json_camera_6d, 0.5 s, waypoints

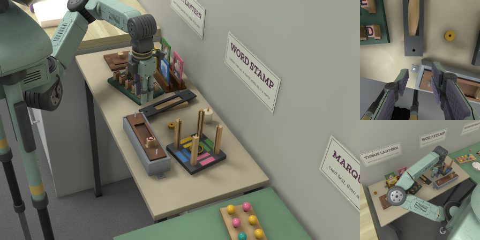R -126 -87 1477, -5 78 63, 62 51 -59, 40. Base. Camera 990, 5 -78 -63
{"arm": {"position": [-0.126, -0.087, 1.477], "rotation": [0.780, -0.362, 0.510, 0.624, 0.513, -0.589], "gripper": 0.040}, "base": [0.000, 0.000, 0.000]}

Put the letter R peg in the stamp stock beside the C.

{"arm": {"position": [-0.142, -0.132, 1.535], "rotation": [-0.012, -0.625, 0.780, 0.999, 0.030, 0.040], "gripper": 0.040}, "base": [0.000, 0.000, 0.000]}
